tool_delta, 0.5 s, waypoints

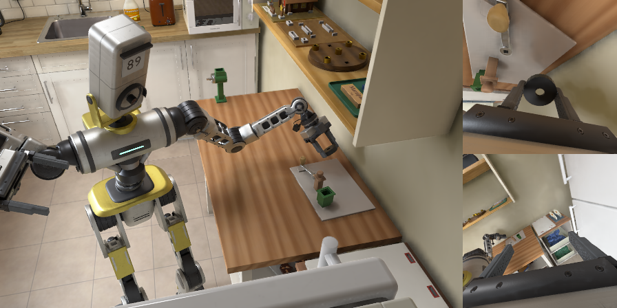R -394 562 613, 96 30 -1, -8 20 -98, 110. L 358 919 1189, 56 73 -39, 75 -25 62, 57. Base. Camera 1854, -1 62 79, 100 2 0

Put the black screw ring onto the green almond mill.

R500500501 L502501498500500500495 B500500631
